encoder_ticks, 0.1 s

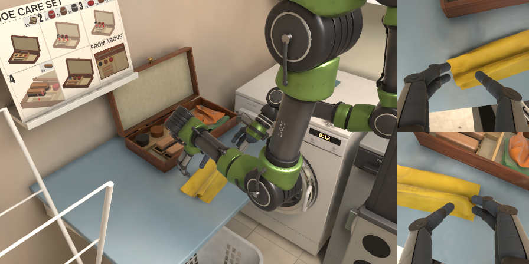R joints -6 -18 104 44 -73 47, 436 -99 962, 57 14 -81, 42 -90 13, 31, tips 0 -25 146, 12 24 147, -12 24 146. L joints -9 -1 95 38 -92 82, 468 94 970, 15 1 -99, -28 -96 -5, 45, tips 0 32 146, 12 -30 147, -12 -30 147. Torso joints 839. Base. Camera -179 808 1815, 53 -61 -59, -75 -66 -1
1982,1842,3235,2550,1212,2586,31,0,-25,146,12,24,147,-12,24,146,1942,2041,3130,2477,1004,2982,45,0,32,146,12,-30,147,-12,-30,147,839,0,0,2048

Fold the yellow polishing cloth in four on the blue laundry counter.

1930,1785,3224,2617,1396,2538,32,0,-25,146,12,24,147,-12,23,146,1916,2058,3105,2476,1065,3061,45,0,32,146,12,-30,147,-12,-30,147,839,0,0,2048
